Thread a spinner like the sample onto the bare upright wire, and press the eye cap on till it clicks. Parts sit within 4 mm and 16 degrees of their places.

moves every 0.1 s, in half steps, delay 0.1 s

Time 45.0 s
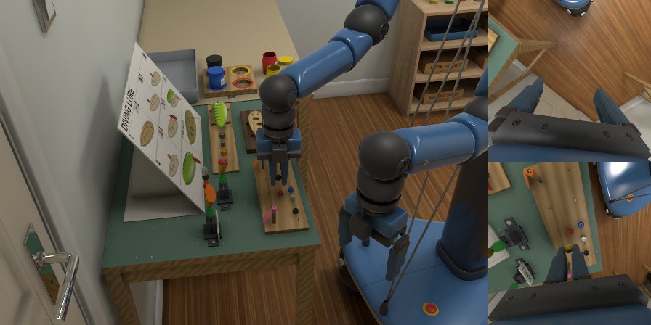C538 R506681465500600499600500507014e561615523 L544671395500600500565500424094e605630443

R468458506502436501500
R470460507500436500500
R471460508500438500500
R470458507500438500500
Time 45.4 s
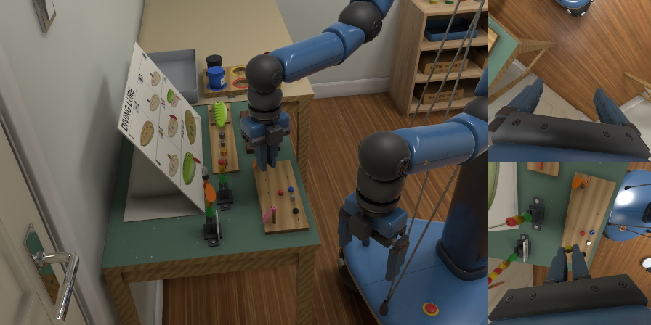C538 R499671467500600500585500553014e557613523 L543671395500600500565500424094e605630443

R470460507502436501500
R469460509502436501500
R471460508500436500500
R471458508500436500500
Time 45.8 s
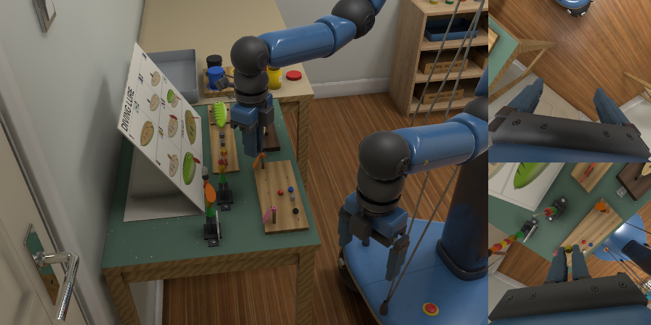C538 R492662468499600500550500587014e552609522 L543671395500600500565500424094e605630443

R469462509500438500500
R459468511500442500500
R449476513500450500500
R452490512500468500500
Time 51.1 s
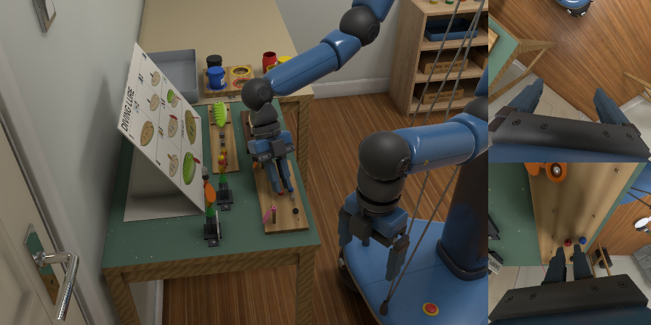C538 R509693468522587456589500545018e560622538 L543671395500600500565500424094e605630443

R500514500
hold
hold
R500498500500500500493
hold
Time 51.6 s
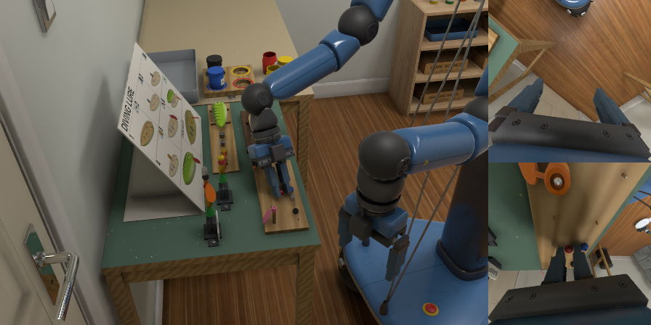C538 R509696468522587456589500545018e559621537 L543671395500600500565500424094e605630443

R500500500
hold
hold
R502500501500500500497
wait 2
R500484500
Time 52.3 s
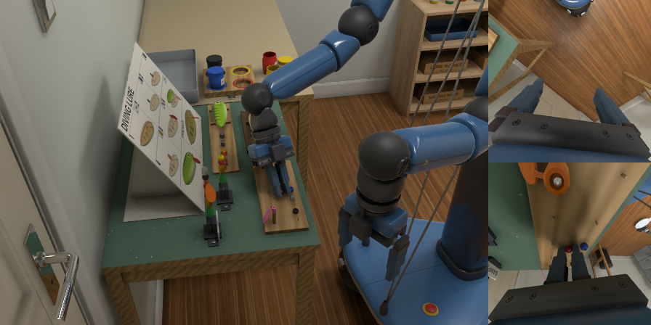C538 R509696468522587456589500545013e560621537 L543671395500600500565500424094e605630443

R500462500500498500500
R497434501505494503500
R493420505514486507500
R485430508525474517500
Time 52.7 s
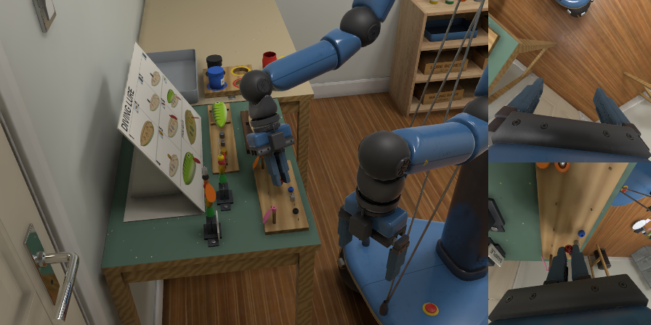C538 R509685469522589459588500548013e561622538 L543671395500600500565500424094e605630443

R477452511537462525500
R470464510540458531500
R469466509538458535500
R469466509535456538500
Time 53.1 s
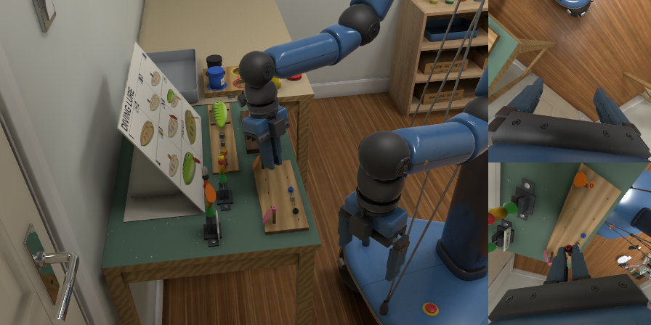C538 R503675471510599489571501571013e558618531 L543671395500600500565500424094e605630443

R467464508531456540500
R465464507526458542500
R463464506522458545500
R462462504521458547500
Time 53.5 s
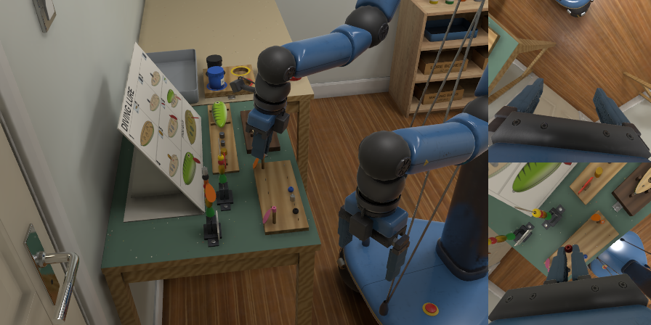C538 R495667473478597509543501590013e562617525 L543671395500600500565500424094e605630443

R464462500516458548500
R465460498511458550500
R463460497507460548500
R454466497504462547500
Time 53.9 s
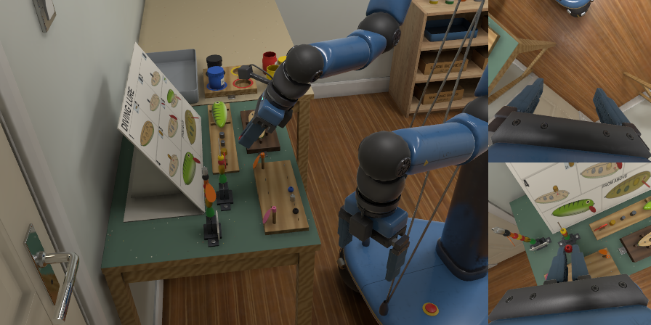C538 R487658473442581507512500599013e570623529 L543671395500600500565500424094e605630443

R448474496501464543500
R452488498499476529500
R460502500
R476506499498498504500
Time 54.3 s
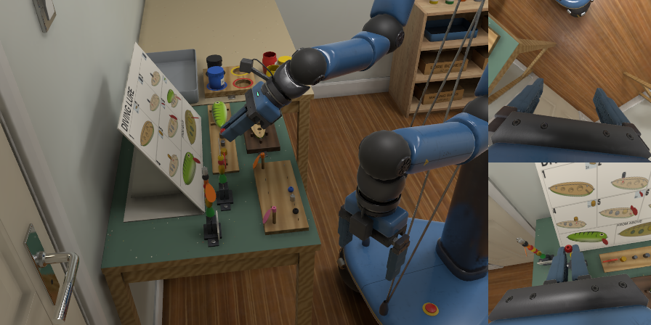C538 R477653472423563492490500599013e575627536 L543671396500600500565500424094e605630443

hold
hold
hold
hold
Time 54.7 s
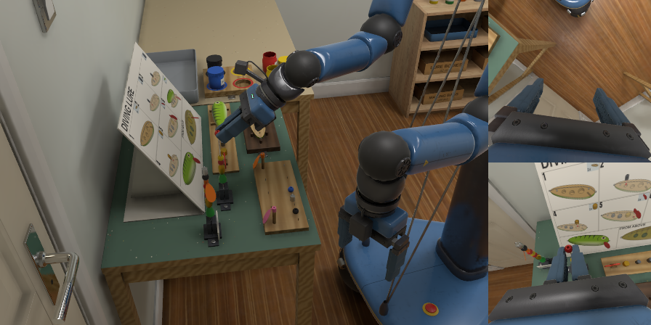C538 R475654472422563492489500599013e574627536 L543671395500600500565500424094e605630443

hold
R500504500
R500510500
R499512502
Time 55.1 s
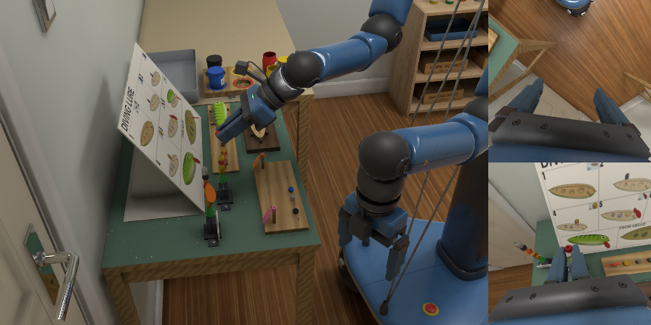C538 R475655472423563492489500599013e574627536 L543671395500600500565500424094e605630443

R501512503
R502514501
R500518500501500498500
R500528500
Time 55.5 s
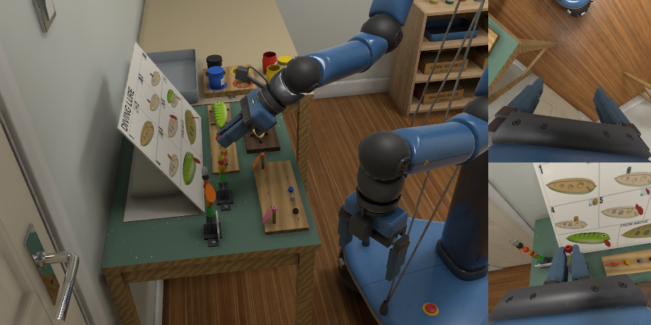C538 R475658472423563492489500599013e574627536 L543671395500600500565500424094e605630443

R500534500
R500536500
R500530500
R500520500
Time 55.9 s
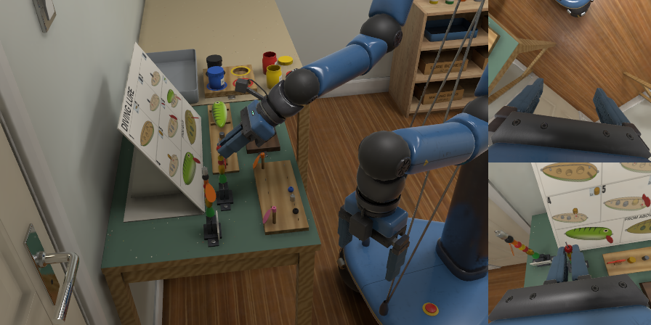C538 R475666472423563492490500599013e574627536 L543671395500600500565500424094e605630443

R502512501500500500510
hold
hold
hold
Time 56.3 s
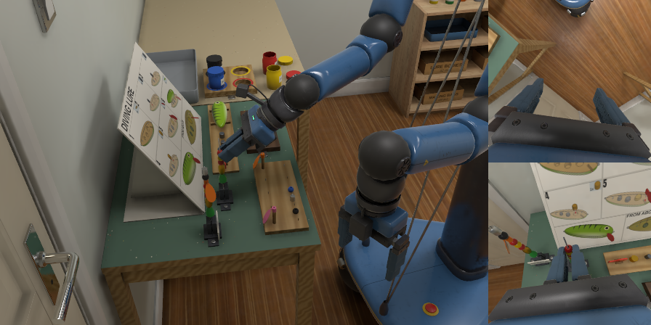C538 R475668472423563492490500599016e574627536 L543671395500600500565500424094e605630443

R500500500
hold
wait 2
R520498501
R541498507
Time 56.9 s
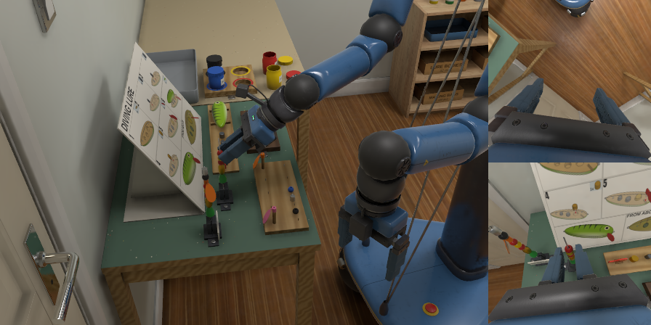C538 R475668472423563492490500599023e574627536 L543671395500600500565500424094e605630443

R557504524500500491500
R563514543502500483497
R552526557504500475500
R536536567504500466500
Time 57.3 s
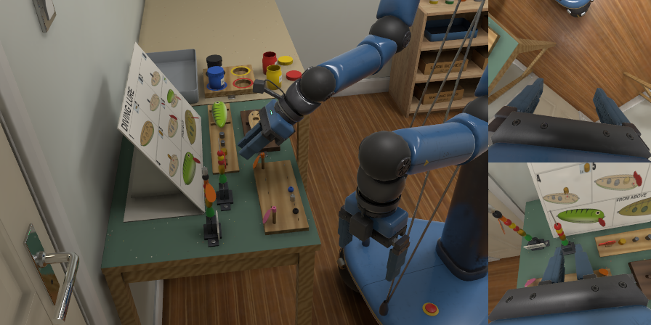C538 R488670479429570492489500599023e581631543 L544671395500600500565500424094e605630443

R529540571503500463500
R527538567504500466500
R520532550504502475500
R512526530503502486500
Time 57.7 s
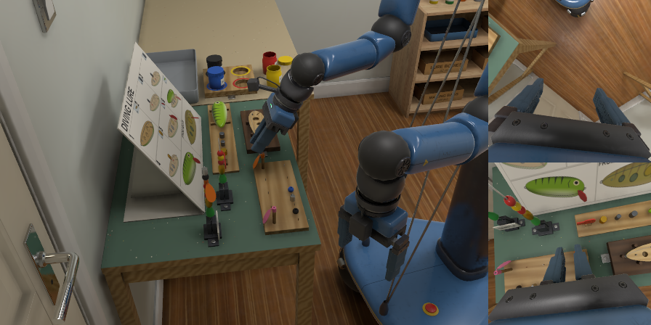C538 R494678494449586494489500599020e584633550 L543671395500600500565500424094e605630443

R506520514502500492500
R503510504501500498497
R500504500500500500500
hold
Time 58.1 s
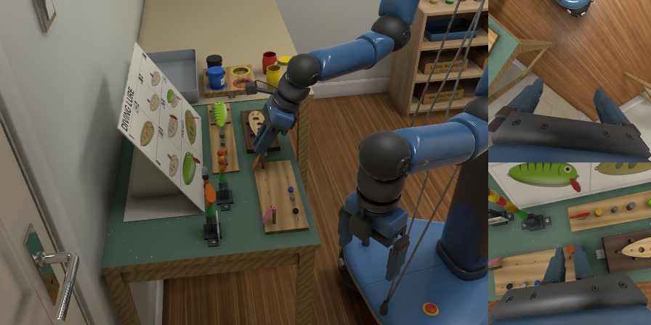C538 R495682496453588495490500599020e584633551 L543671395500600500565500424094e605630443

hold
R500498500
hold
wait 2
R500508500
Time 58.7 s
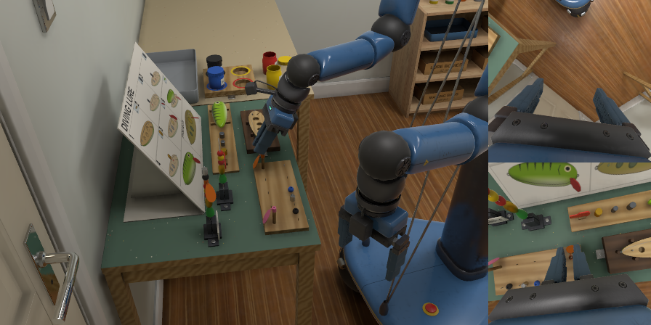C538 R495682496453588495490500599017e584633551 L543671395500600500565500424094e605630443

R501518498
R502520501
R500516500
R502510501
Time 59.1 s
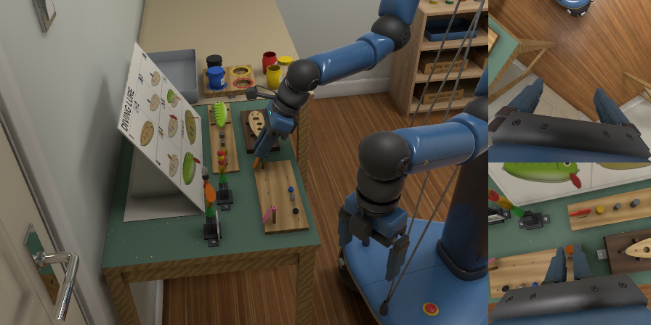C538 R495686496453588495490500599017e584633551 L543671395500600500565500424094e605630443

hold
R500500500
R500500500500500500491
hold
hold
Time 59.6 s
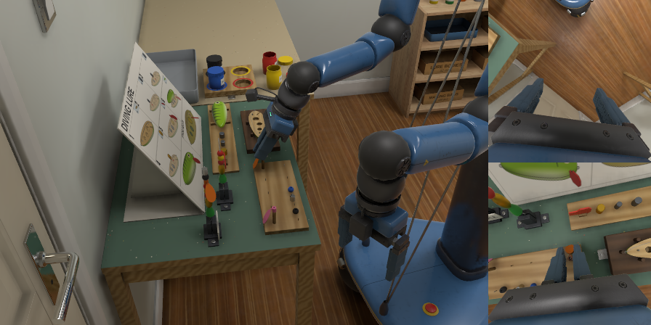C538 R495687496453588495490500599017e584633551 L543671395500600500565500424094e605630443

hold
hold
hold
R500482500500500500497
R498462499
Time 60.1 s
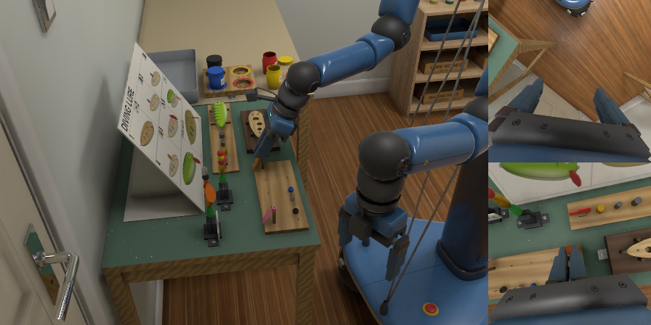C538 R496686496454588495490500599009e584633551 L543671395500600500565500424094e605630443

R496436496
R490416488
R477408475
R462414463
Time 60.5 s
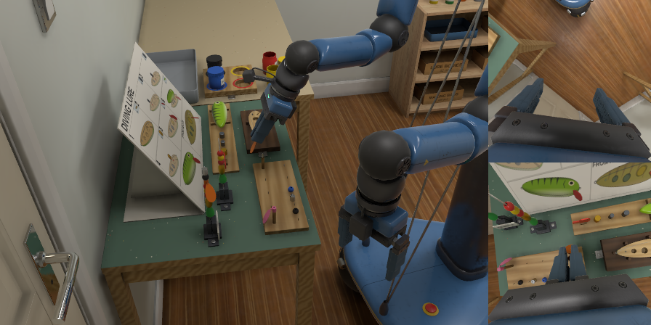C538 R494671494453588495490500599009e582632549 L543671395500600500565500424094e605630443

R455418455
R453420452
R450422448
R448432447
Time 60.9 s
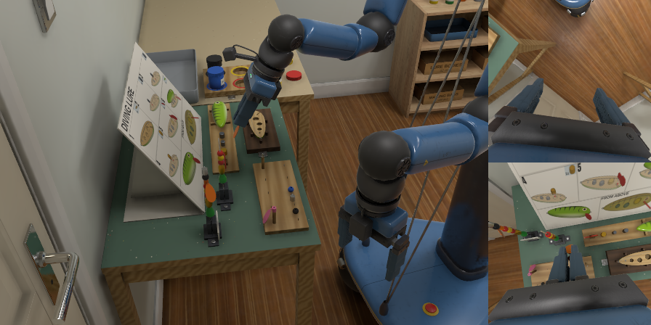C538 R484652484453588495490500599009e570626539 L543671395500600500565500424094e605630443

R445466445
R446502446
R466524465
R487532487
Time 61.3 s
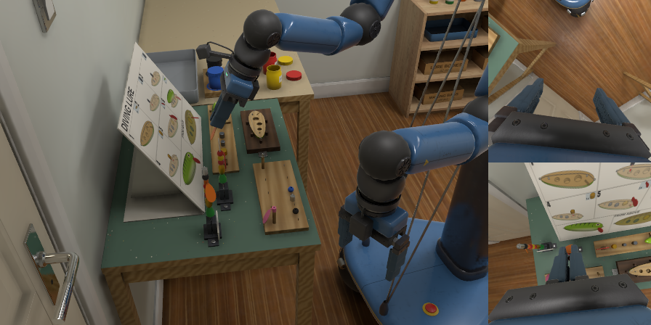C538 R472647472454589496490500599009e558616527 L543671395500600500565500424094e605630443

R499522497
R502506501
hold
hold
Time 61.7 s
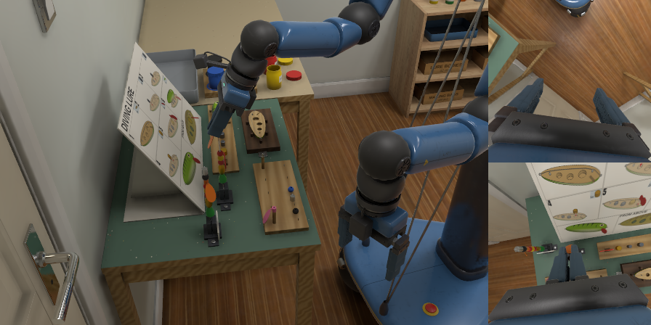C538 R471651472453588495490500599009e557615527 L543671395500600500565500424094e605630443

R500506500
R500510500
R500512500
R499512502
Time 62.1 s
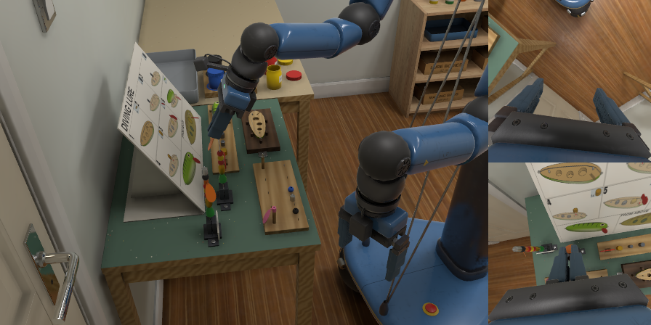C538 R471653471453588495490500599009e557615527 L543671395500600500565500424094e605630443

R501518503
R502524501
R500528500
R500530500
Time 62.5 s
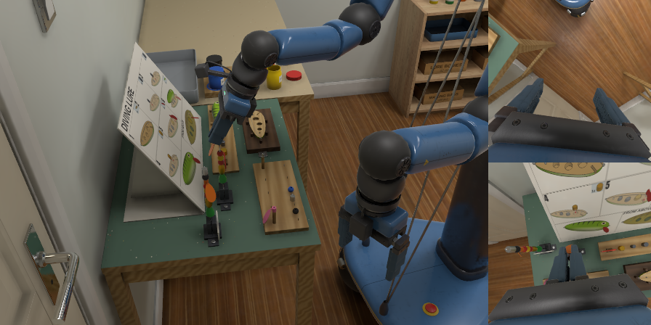C538 R471657472453588495490500599009e558616527 L543671395500600500565500424094e605630443

R500524500
R500514500500500500510
R500506500
hold
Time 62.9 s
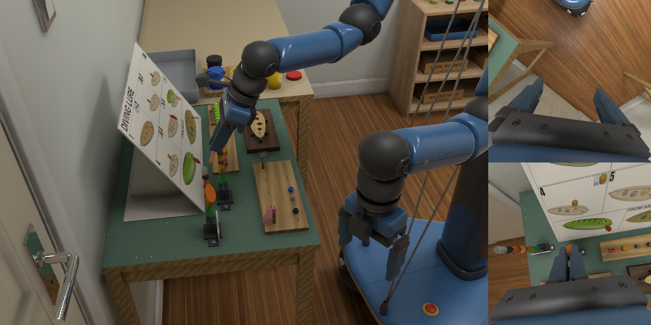C538 R471662472454588495490500599009e558616527 L543671395500600500565500424094e605630443

hold
hold
hold
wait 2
R521498502
